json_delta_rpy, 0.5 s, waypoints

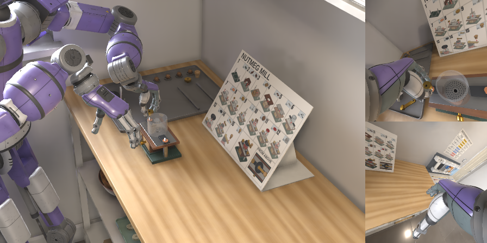R 457 -154 315, 0 0 -100, 100 0 0, 96, tips 15 -12 123, 21 106 124, 4 106 125, -13 107 122. L 347 284 109, 0 0 -100, -25 -97 0, 20, tips 15 -30 124, 24 -64 125, 6 -66 125, -11 -43 56. Base. Camera 1050 -1220 1120, -31 79 -54, 93 36 0

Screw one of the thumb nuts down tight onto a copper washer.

{"right": {"rotation": {"roll": 0.0, "pitch": -0.1, "yaw": 0.0}}, "left": {"position": {"x": 0.2, "y": 0.0, "z": -10.9}, "rotation": {"roll": 0.0, "pitch": -0.4, "yaw": 0.0}, "grip": 0.05, "thumb": {"thumb_x": 0.5, "thumb_y": -13.0, "thumb_z": -3.4}, "index": {"index_x": -0.9, "index_y": 5.7, "index_z": -2.0}, "middle": {"middle_x": -0.1, "middle_y": 5.9, "middle_z": -2.1}, "ring": {"ring_x": 0.0, "ring_y": -0.1, "ring_z": 0.0}}, "base": {"forward": 0.0, "left": -0.1, "turn_left": 0.0}}
